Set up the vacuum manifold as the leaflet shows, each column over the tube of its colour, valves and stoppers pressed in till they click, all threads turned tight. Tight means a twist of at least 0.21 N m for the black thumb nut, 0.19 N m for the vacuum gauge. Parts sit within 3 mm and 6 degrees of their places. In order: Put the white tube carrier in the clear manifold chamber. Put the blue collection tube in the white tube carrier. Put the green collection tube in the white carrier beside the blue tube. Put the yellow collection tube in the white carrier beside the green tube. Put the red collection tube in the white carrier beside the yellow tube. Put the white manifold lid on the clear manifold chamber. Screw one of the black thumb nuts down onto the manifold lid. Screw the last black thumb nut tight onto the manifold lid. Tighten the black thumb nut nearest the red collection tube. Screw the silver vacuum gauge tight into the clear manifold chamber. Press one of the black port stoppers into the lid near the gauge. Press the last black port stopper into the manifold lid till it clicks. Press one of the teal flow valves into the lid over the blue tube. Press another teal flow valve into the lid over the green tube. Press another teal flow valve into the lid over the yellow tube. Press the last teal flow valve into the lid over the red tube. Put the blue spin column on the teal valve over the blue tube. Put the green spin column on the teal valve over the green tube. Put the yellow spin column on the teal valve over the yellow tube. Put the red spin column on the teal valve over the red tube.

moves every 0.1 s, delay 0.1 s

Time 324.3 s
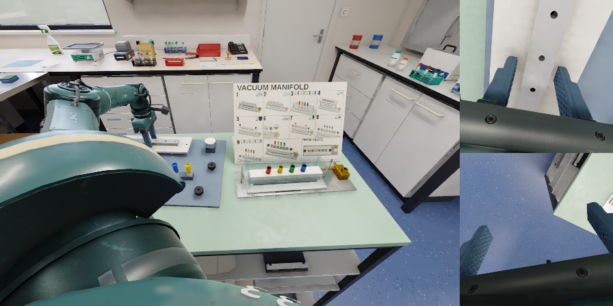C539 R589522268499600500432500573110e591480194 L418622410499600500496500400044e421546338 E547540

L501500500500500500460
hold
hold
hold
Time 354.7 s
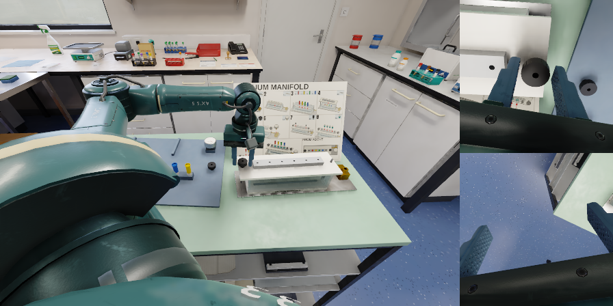C539 R589522268499600500432500573110e591480194 L510606359500600500400500498038e436546346 E547540

L500500500500447500500
L500500500500446500500
L500500500500446500500
L500500500500446500500
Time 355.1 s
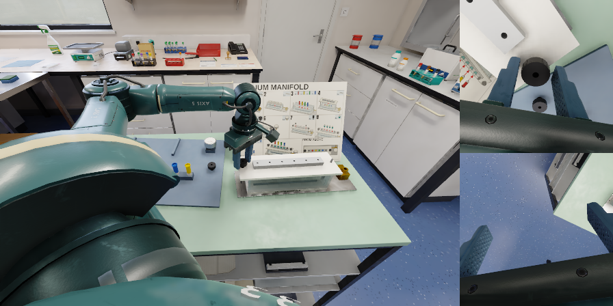C539 R589522268499600500432500573110e591480194 L510606359500600499442499419038e436546346 E547540

L500500500500446500500e499498500
L500500500500446500500
L500500500500447500500
L500500500500446500500
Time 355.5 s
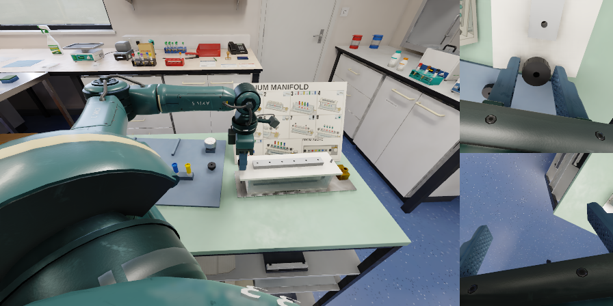C539 R589522268499600500432500573110e591480194 L510606359500600499519499402038e436546346 E547540

L500500500501445500500
L500500500501446500500
L500500500500447500500e499499500
L500500500500447500500
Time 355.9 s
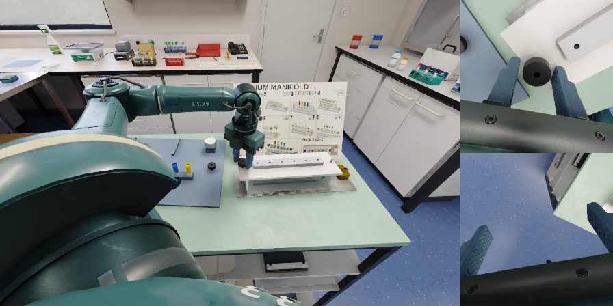C539 R589522268499600500432500573110e591480194 L510606359500600500585500448038e436546346 E547540

L500500500500445500500
L500500500500445500500
L500500500500447500500
L500500500500446500500e499498500
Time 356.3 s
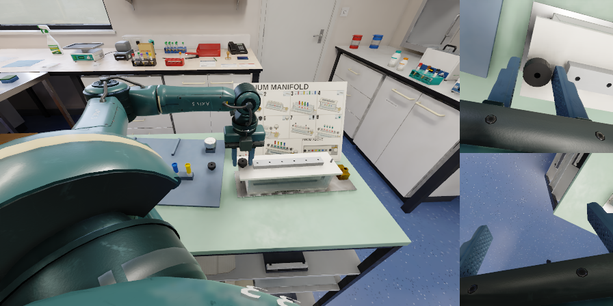C539 R589522268499600500432500573110e591480194 L510606360500600500596500528038e436547346 E547540

L500500500500446500500
L500500500500446500500
L500500500500450500500
L500500500500469500500
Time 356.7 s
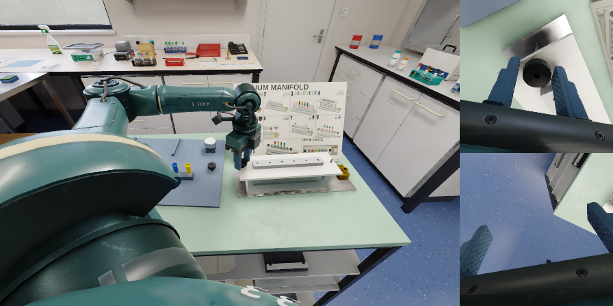C539 R589522268499600500432500573110e591480194 L510606360500600500546500589038e436547346 E547540

L500500500500490500500
hold
hold
L500500500500500500462
hold
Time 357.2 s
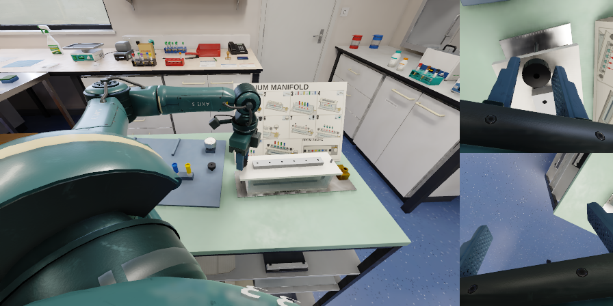C539 R589522268499600500432500573110e591480194 L510606360500600500538500593038e436547346 E547540

hold
hold
L500500499500504500500
L500500500500523500500
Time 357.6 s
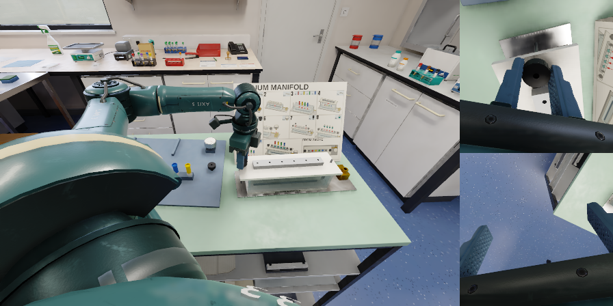C539 R589522268499600500432500573110e591480194 L510606360500600500538500593029e436547346 E547540

L500500500500544500500
L500500499500552500500e499497500
L500500499500551500500
L500500499500551500500
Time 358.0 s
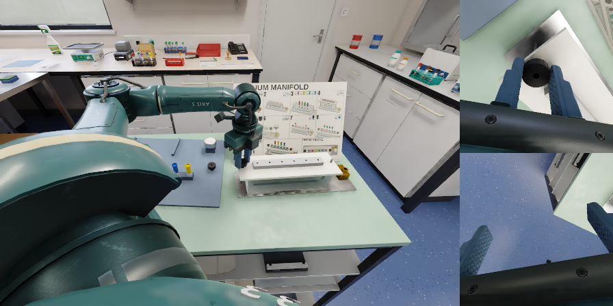C539 R589522268499600500432500573110e591480194 L510606360500600500580500560029e436547346 E547540

L500500499500551500500
L500500499500550500500
L499500499500550500500
L499500499500550500500
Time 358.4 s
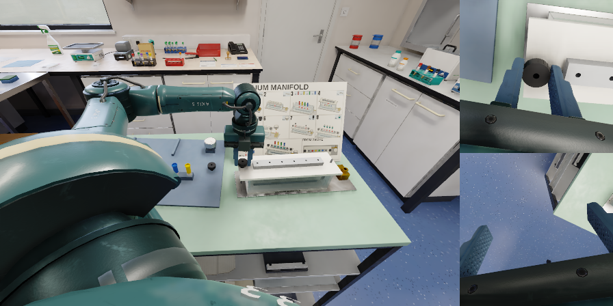C539 R589522268499600500432500573110e591480194 L510606360500600500597500477029e436547346 E547540

L499500499500550500500e499497500
L499500499500550500500
L499500499500550501500
L499500499500551501500
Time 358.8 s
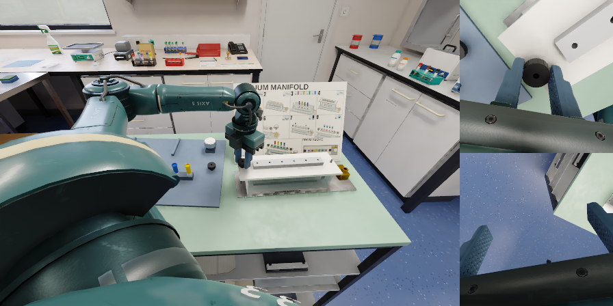C539 R589522268499600500432500573110e590480194 L510606360500600500562499422029e436546346 E547540

L499500499500550500500
L499500499500550500500
L499500500500551500500
L499500500501551500500
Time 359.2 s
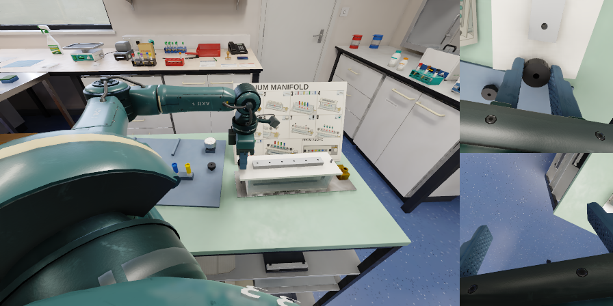C539 R589522268499600500432500573110e590480194 L510606359500600499481499402029e436547346 E547540

L499500500501550500500e499496500
L499500500500550500500
L499500500500550500500
L499500500501550500500
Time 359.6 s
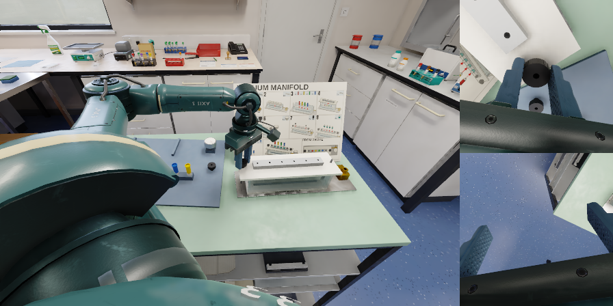C539 R589522268499600500432500573110e591480194 L510606359500600499423499436029e436546346 E547540

L499500500501551500500
L499500500500551500500
L499500501500550500500
L499500501500550500500
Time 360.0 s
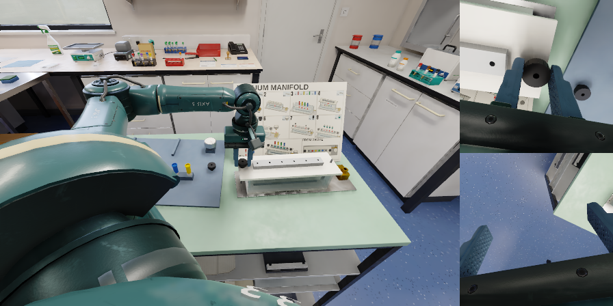C539 R589522268499600500432500573110e591480194 L510606359500600499401500517029e436546346 E547540

L499500500500550500500
L500500500500550500500e501496501
L500500500500547500500
L500500500500529500500
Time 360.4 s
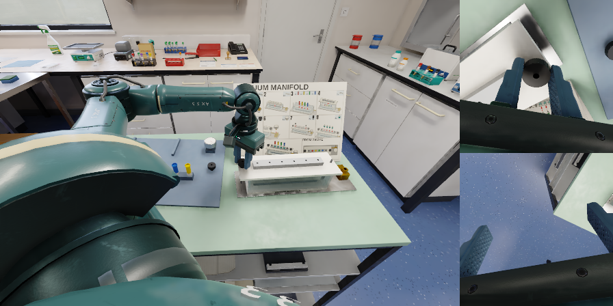C539 R589522268499600500432500573110e591480194 L510605359500600499441500580029e436545346 E547540

L500500500500509500500
hold
hold
L500500500500500500510
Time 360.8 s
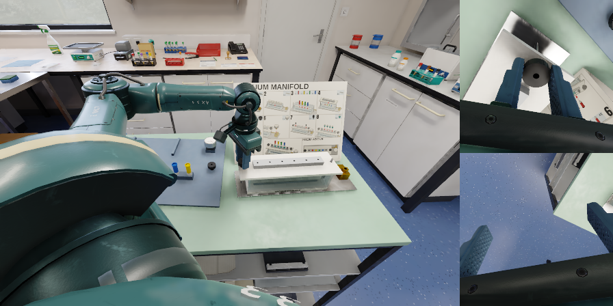C539 R589522268499600500432500573110e590480194 L510605359500600499455500589029e436545346 E547540

L500500500500500500509
hold
hold
L500495500
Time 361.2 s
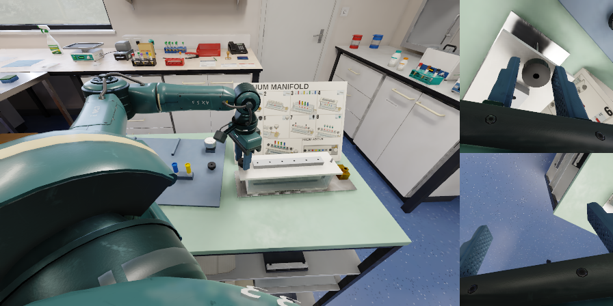C539 R589522268499600500432500573110e590480194 L510606359500600499455500589038e436545346 E547540

L500486500
L496481503500490500500
L489483507500474500500
L483488510500463500500
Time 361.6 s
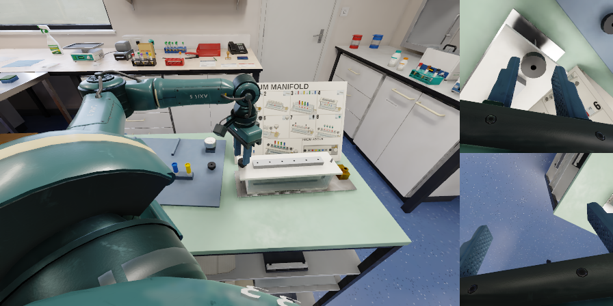C539 R589522268499600500432500573110e590480194 L508599361500600500439500579038e434543345 E547540

L479495512500458500500
L478499513500456500500
L478500513500456500500
L478501513500456500500
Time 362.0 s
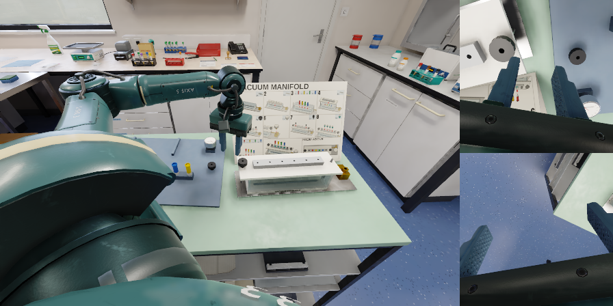C539 R589522268499600500432500573110e590480194 L498597366500600500403500525038e427543342 E547540

L478502513500455500500
L478502513500455500500
L478502513500455500500
L478503513500455500500
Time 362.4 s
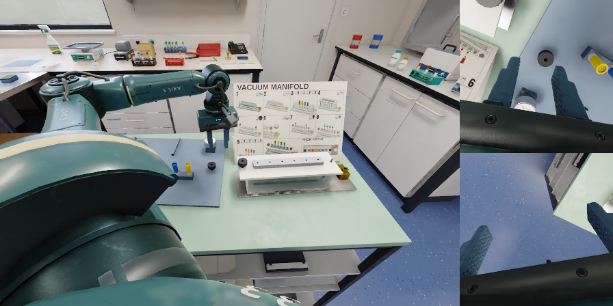C539 R589522268499600500432500573110e590480194 L490598372500600500406500465038e423543339 E547540

L479504513500457500500
L479503513500457500500
L479503512500459500500
L483502510500465500500
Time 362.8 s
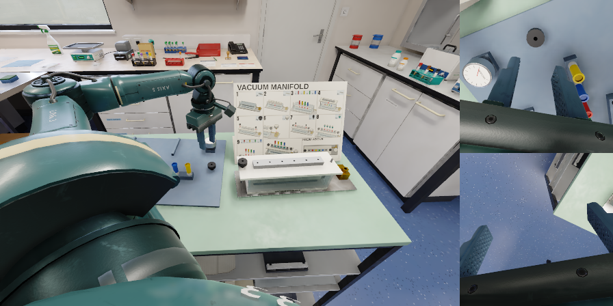C539 R589522268499600500432500573110e590480194 L479600378500600499454500411038e417542335 E547540

L488502507500475500500
L493501504500485501500
L497501502
hold
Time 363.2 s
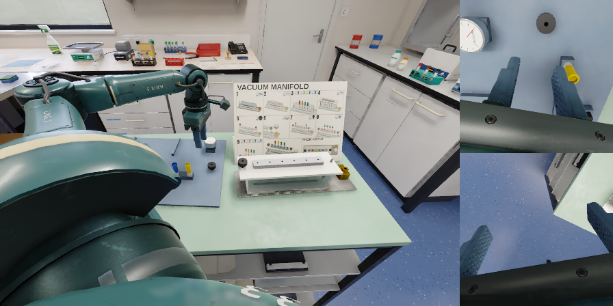C539 R589522268499600500432500573110e591480194 L476600380500600499479499402038e416542334 E547540

L500500500
hold
B502498502
B508492508
B516485516
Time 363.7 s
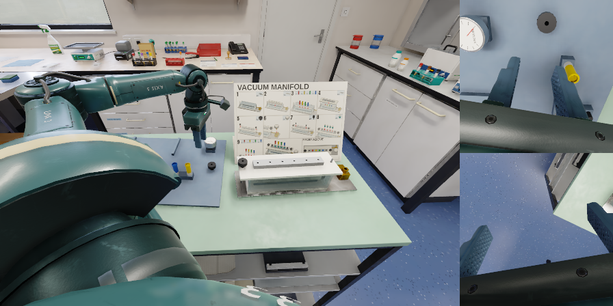C539 R589522268499600500432500573110e590480194 L476600380500600499478499402038e416542335 E547540

L502500500500500500500 B523478522
L502500500 B528473527
B531471531
B532470532
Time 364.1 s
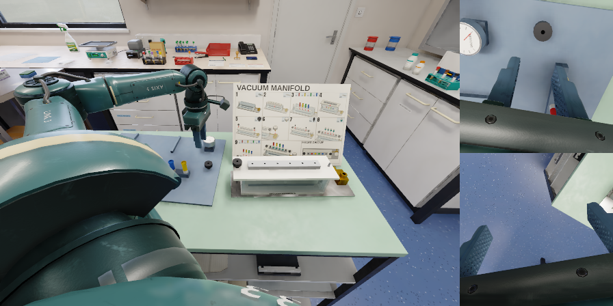C539 R589522268499600500432500573110e588480193 L476600380500600500478499402038e415542336 E547540

B529472529
B525476525
B518483518
B510490511
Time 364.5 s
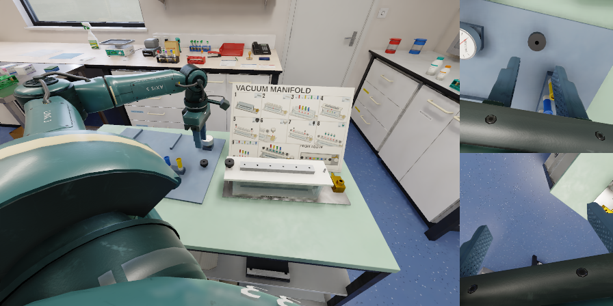C539 R589522268499600500432500573110e588480194 L475600380499600500478499402038e415542335 E547540

hold
hold
hold
hold
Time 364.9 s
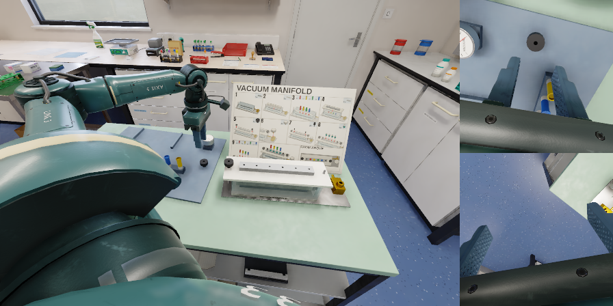C539 R589522268499600500432500573110e591480194 L476600380500600499478499402038e416542334 E547540

hold
hold
hold
L500510500500500500508
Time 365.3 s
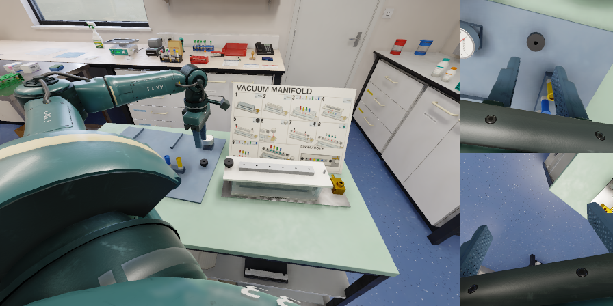C539 R589522268499600500432500573110e591480194 L476600380500600499478499402038e416542334 E547540

L501522500
L501532501
L500537501
L500533500
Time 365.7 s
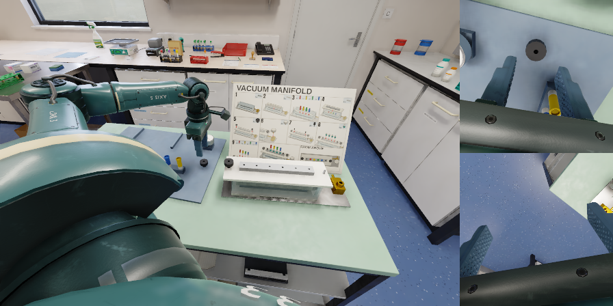C539 R589522268499600500432500573110e590480194 L476613380499600499478499402046e417543335 E547540

L501527499
L501521500
L500516500
L499511500
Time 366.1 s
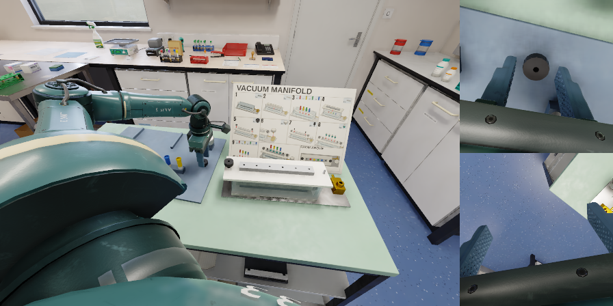C539 R589522268499600500432500573110e590480194 L476623380499600499478499402046e419545337 E547540

L500507500
hold
L500501500
hold
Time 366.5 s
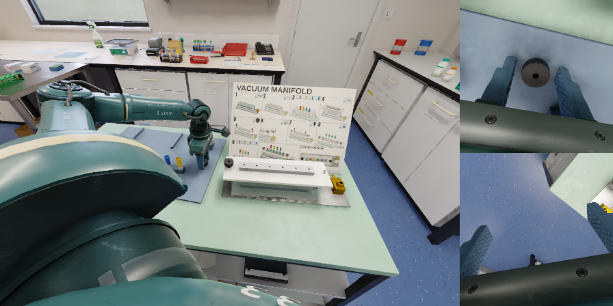C539 R589522268499600500432500573110e590480194 L476625380500600499478499402046e420545337 E547540

hold
L500500500500500500460
L500500500500500500460
L500500500500500500460
L500500500500500500463
hold
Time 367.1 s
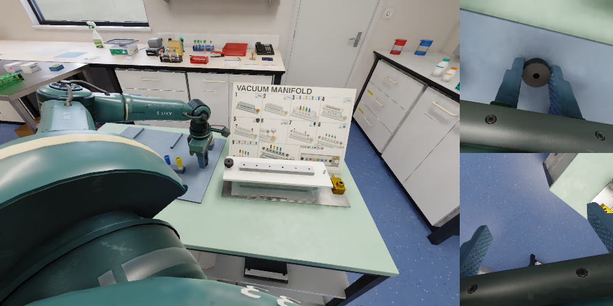C539 R589522268499600500432500573110e590480194 L476625380500600499478499402029e420545337 E547540

hold
L501494500500499500500
L502484500500497500500
L508471498500487500500
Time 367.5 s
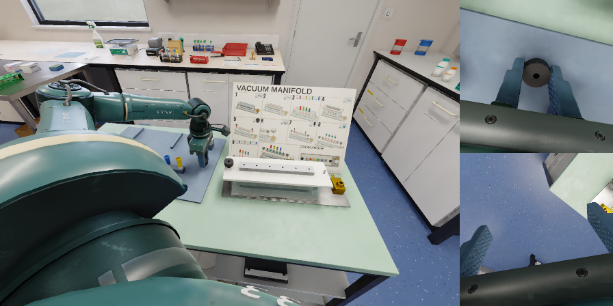C539 R589522268499600500432500573110e590480194 L476622380500600499480499402028e419544337 E547540

L518459494500471500500
L527453492500460500500
L533453491500455500500
L539462489499454500500
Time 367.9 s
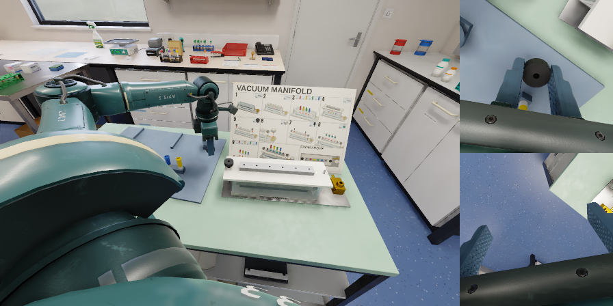C539 R589522268499600500432500573110e590480194 L487602377500600500534500406028e422544339 E547540

L548475486499453500500e531501519
L555487483500452501500
L559494483500452501500
L560498483500452500500
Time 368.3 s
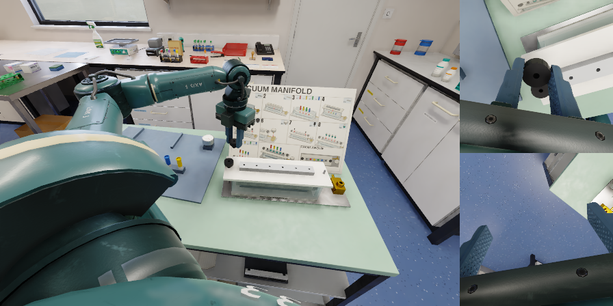C539 R589522268499600500432500573110e590480194 L507595371499600499583500445028e434544345 E547540

L559499483500453499500
L559500482501453499500
L559500482501453500500
L559499483500453500500e556499501
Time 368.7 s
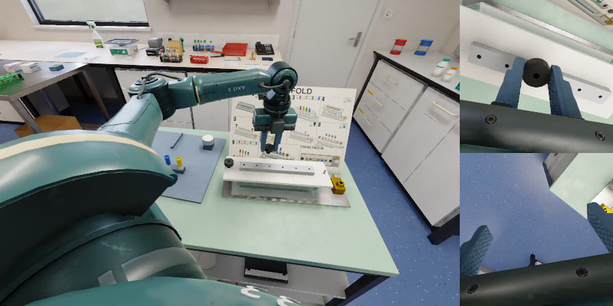C539 R589522268499600500432500573110e590480194 L537595362499600500598501522028e463547352 E547540

L560499482500452499500
L558500483500453499500
L555500484500456500500
L548499486501462500500
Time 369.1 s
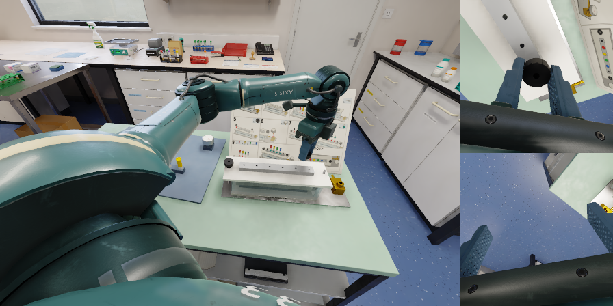C539 R589522268499600500432500573110e590480194 L560595356499600499566501575028e482547350 E547540

L535499489501472499500
L519500494500483499500
L507500498
hold
